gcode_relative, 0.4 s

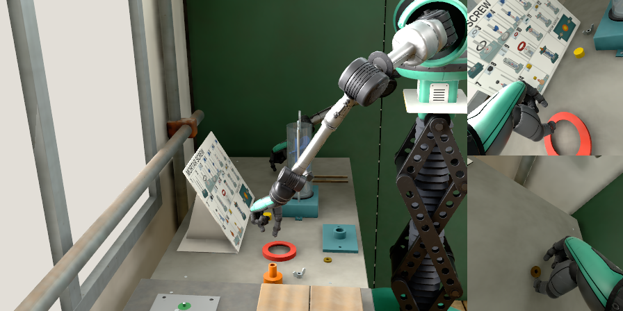R 524 -260 31, 0 0 -100, 97 -25 0, 26, tips 15 18 124, 15 75 125, 6 43 74, -10 40 66, -21 39 59. L 458 355 63, 0 0 -100, -87 49 0, 19, tips 15 -23 124, 15 -70 125, 6 -44 74, -10 -40 66, -22 -39 60. Base. Camera 166 1783 795, 25 -91 -32, -97 -25 -5

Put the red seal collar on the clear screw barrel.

T2 G91 G1 X0.6 Y2.4 Z-8.8 A0.1 B0.3 C-0.6 S18.8
